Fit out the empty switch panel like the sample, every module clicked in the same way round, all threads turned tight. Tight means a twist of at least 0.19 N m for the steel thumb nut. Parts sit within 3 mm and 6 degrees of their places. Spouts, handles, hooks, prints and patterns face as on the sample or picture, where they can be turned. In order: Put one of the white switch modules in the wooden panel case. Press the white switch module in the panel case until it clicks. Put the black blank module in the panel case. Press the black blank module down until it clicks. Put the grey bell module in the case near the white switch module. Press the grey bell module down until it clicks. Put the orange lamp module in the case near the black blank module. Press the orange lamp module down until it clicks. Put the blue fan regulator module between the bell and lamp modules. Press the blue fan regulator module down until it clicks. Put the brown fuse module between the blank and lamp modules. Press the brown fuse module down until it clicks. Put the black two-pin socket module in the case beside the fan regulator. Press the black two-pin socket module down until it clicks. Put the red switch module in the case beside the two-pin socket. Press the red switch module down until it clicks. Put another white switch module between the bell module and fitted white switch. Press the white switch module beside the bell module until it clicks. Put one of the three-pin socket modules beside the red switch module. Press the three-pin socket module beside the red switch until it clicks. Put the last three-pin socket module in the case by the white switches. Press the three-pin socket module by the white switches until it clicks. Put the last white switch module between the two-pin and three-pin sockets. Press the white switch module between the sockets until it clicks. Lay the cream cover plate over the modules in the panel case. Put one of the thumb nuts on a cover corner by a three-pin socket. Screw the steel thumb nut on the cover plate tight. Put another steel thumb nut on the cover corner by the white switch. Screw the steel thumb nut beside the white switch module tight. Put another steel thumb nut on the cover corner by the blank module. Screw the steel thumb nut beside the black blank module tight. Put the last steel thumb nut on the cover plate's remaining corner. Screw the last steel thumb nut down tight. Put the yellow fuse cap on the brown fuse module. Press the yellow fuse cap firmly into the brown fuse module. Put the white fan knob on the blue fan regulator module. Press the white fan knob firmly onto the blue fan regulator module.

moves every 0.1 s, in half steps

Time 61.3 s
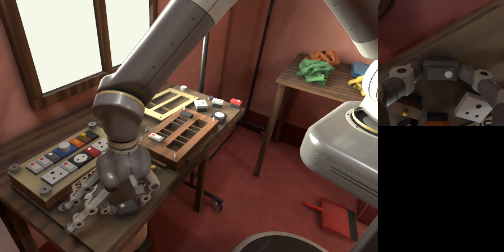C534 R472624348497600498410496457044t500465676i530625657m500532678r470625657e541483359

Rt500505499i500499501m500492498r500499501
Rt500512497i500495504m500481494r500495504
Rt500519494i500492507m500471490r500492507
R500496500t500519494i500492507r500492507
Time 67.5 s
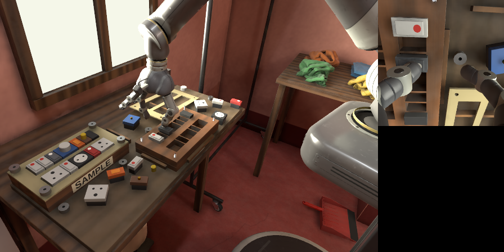C534 R481613428497600501415497553052t500461675i530622660m500537678r470622660e546480388

R500540500i500505496r500505496
R500544500
R500538500t500498502i500501499r500501499
R500538500504500505500
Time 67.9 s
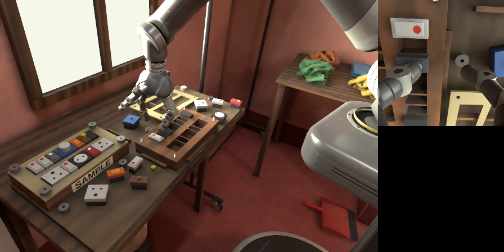C534 R481614428499600500415500553052t500462674i530624657m500537678r470624657e545482389

R500538500
hold
Rt500497503
R500536500t500501503m500495500
R502526499t500510502m500494500
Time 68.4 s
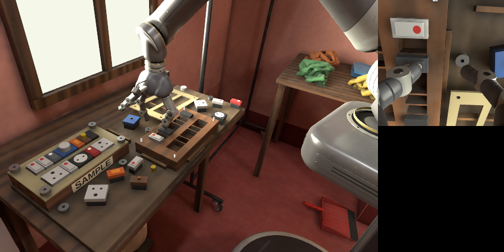C534 R481614428500600499415501553052t500462674i530625657m500536678r470625657e544482388

R502516499
R500498500m500494500
R497480500505496506500t500505500m500494500
R492468491503484507500t500501499m500497499
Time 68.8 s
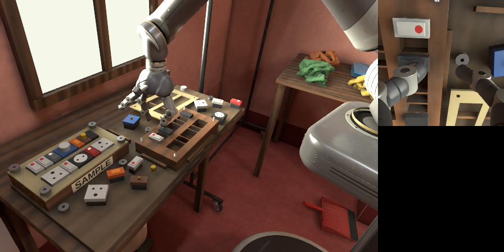C534 R481613428499600500415499553038t500469676i530625657m500530678r470625657e546480387

R490466478502468506500t500506498i500498502m500490497r500498502
R485480466503450503500t500502500i500500499m500499500r500500499
R481494454501436502500
R476500445501422502500
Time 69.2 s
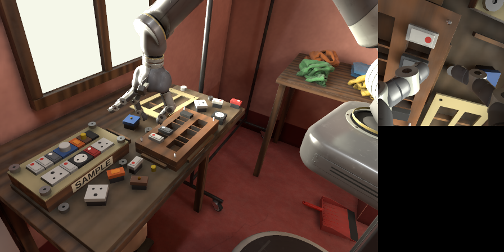C534 R478608422496600501403496525029t500472675i530623658m500524677r470623658e550476387

R474500439500412503500i500505496r500505496
R471500436498406501500i500505496r500505496e498504507
R470500434498404501500
R470500431498402501500
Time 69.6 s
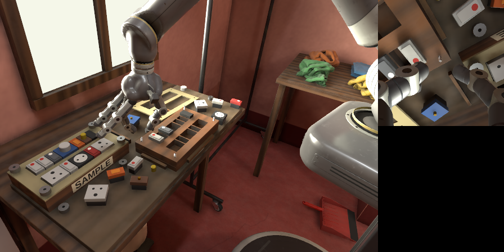C534 R472608406495600497413494450032t500471676i530624658m500526678r470624658e549477389

R469500433498402501500
R469502433497404503500
R469502433497404503500
R471502436498408501500
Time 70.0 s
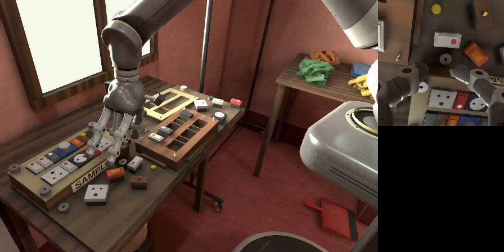C534 R465608391498600493471493405032t500471676i530625657m500526678r470625657e546481391

R474504439498414501500
R475514446497424500500
R479524455497436500500
R485524468498454501500
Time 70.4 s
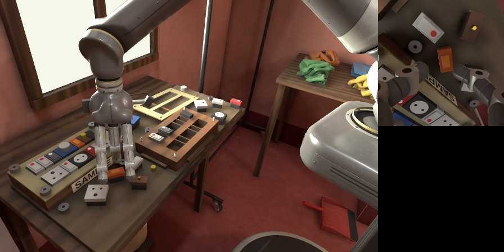C534 R460611379503600492529491405032t500471676i530625657m500526678r470625657e540488392

R491518479498472501500
R497510490500488500500
hold
R501502502500500500500
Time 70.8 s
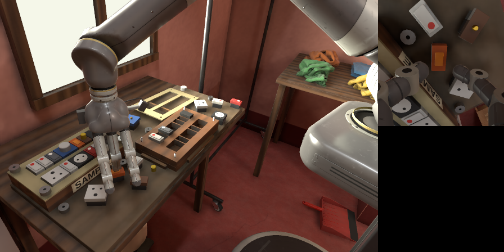C534 R458613376504600492541491409032t500471676i530625657m500526678r470625657e538491391

hold
hold
hold
R500504500
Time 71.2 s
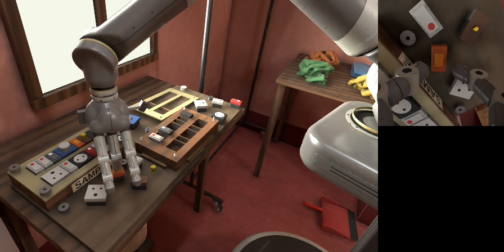C534 R458614376504600492541491409032t500471676i530625657m500526678r470625657e538491392

R500512500
R500524500
R500530500
R500532500
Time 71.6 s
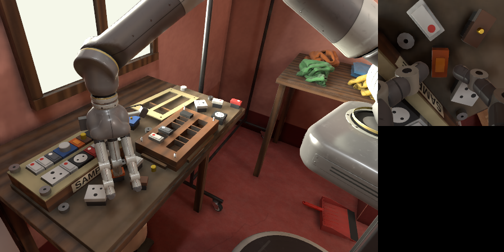C534 R458619376504600492541491409032t500471676i530625657m500526678r470625657e537494392

R502530499e491512495
R502524499
R500516500
R500508500
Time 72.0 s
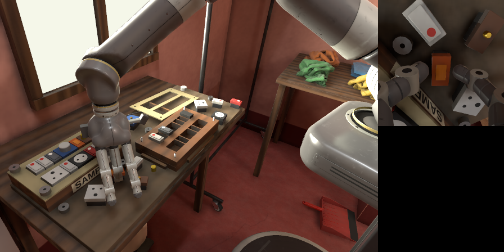C534 R458624376504600492541491409032t500471676i530625657m500526678r470625657e535496391

hold
hold
hold
Rt500504500m500496500
Rt500505500m500495500
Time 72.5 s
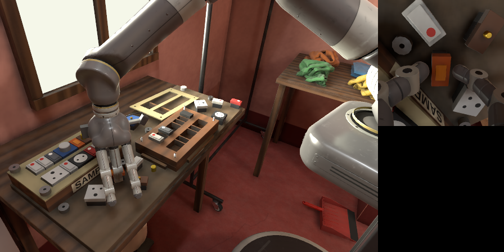C534 R458624376504600492541491409029t500473676i530625657m500525678r470625657e535496391

Rt500505500m500495500
Rt500505500m500495500
Rt500503499i500499501m500496499r500499501
Rt500509497i500497503m500486495r500497503
Rt500515494i500493506m500476489r500493506
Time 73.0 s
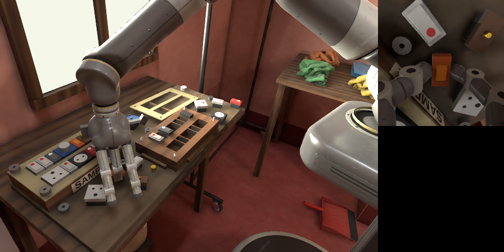C534 R458624376504600492541491409021t500477676i530624657m500521678r470624657e535496391

Rt500518492i500491507m500472487r500491507
R500498500t500519493i500492507m500472488r500492507
R500484500i500492506m500473488r500492506
R501464502i500492506r500492506
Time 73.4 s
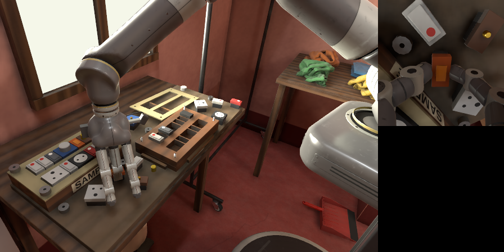C534 R458623376504600492541491409018t500478675i530615665m500519677r470615665e535496391

R505444506500502500500i500492505r500492505
R510430515500506500500i500492505r500492505
R522432534502516499500
R534444552500524497500i500493504r500493504
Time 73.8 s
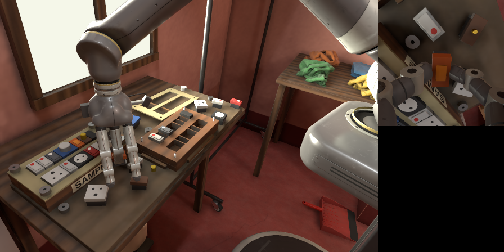C534 R461609380503600492536492407018t500478675i530606671m500519677r470606671e542487392

R546468570499532496500
R557488587499538496500
R565498599501542494500i500497501r500497501
R570498606501546494500
